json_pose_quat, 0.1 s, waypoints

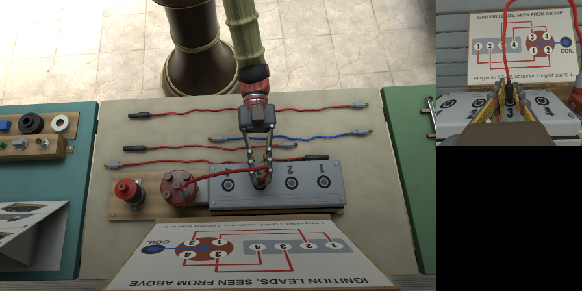R 900 -26 153, 96 -28 -9, -28 -96 0, 18. Camera 1055 -133 882, -34 4 -94, 31 95 -7
{"arm": {"position": [0.900, -0.026, 0.153], "rotation": [0.096, 0.729, -0.105, 0.669], "gripper": 0.018}}

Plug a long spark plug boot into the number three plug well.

{"arm": {"position": [0.898, -0.026, 0.134], "rotation": [0.095, 0.734, -0.105, 0.664], "gripper": 0.000}}
